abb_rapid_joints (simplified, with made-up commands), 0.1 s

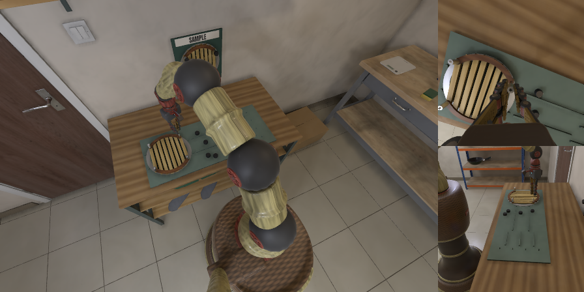R joints -11 34 27 73 0 44 -11, 691 134 105, 1 0 -100, 38 -92 0, 13. Torso joints 243. Camera 42 166 938, 46 -21 -86, -41 -91 0
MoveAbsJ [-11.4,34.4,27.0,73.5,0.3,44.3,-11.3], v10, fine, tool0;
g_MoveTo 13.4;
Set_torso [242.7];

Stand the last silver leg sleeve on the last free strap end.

MoveAbsJ [-11.4,34.4,27.2,73.6,0.2,43.8,-11.3], v10, fine, tool0;
g_MoveTo 7.9;
